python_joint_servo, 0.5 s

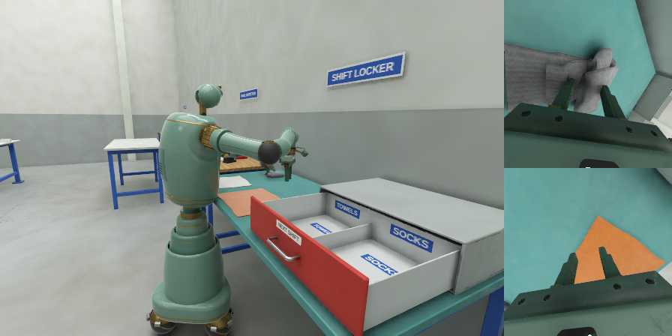R joints 78 68 -64 117 128 -123 -44, 430 -334 962, 0 0 -100, -73 -69 0, 40. L joints 62 24 -28 50 103 -96 46, 658 230 856, 21 -61 -76, 18 -74 65, 49. Torso joints 288. Base. Camera -241 -1339 1265, 41 89 -21, 91 -42 1
right.servo_j([1.365, 1.191, -1.120, 2.047, 2.234, -2.139, -0.768])
right.gripper.move(0.040)
left.servo_j([1.085, 0.425, -0.487, 0.868, 1.800, -1.676, 0.796])
left.gripper.move(0.049)
torso.move(0.288)
base.move(0.000, 0.000, 0.000)

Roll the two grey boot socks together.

right.servo_j([1.365, 1.192, -1.121, 2.048, 2.234, -2.140, -0.767])
left.servo_j([1.089, 0.447, -0.487, 0.902, 1.815, -1.704, 0.827])
left.gripper.move(0.050)
